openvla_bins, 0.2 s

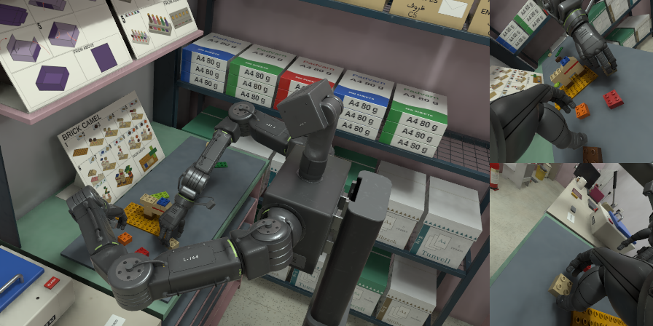R -227 240 1347, -14 82 55, -61 37 -70, 40, tips 12 13 104, 20 65 105, 5 66 105, -8 34 55, -18 33 50. L -383 203 1261, -14 82 55, -37 47 -80, 44, tips 12 -11 105, 20 -68 105, 5 -68 106, -8 -34 55, -18 -33 50. Base. Camera 1024, 14 -82 -56

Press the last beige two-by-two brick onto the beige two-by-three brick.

127 133 132 128 128 128 91 129 134 127 128 127 128 128 127 127 128 128 127 128 128 128 128 128 128 128 128 128 139 128 128 128 128 128 128 128 128 128 128 128 128 128 128 128 128 128 128
